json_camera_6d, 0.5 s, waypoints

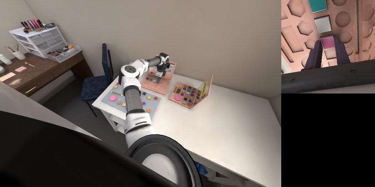R 162 -115 849, 0 62 78, 44 -70 56, 25. Base. Camera 622, 0 -62 -78
{"arm": {"position": [0.162, -0.115, 0.849], "rotation": [-0.900, -0.342, 0.272, 0.437, -0.703, 0.561], "gripper": 0.025}, "base": [0.000, 0.000, 0.000]}

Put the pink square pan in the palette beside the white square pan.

{"arm": {"position": [0.162, -0.112, 0.852], "rotation": [-0.903, -0.336, 0.266, 0.429, -0.708, 0.561], "gripper": 0.035}, "base": [0.000, 0.000, 0.000]}
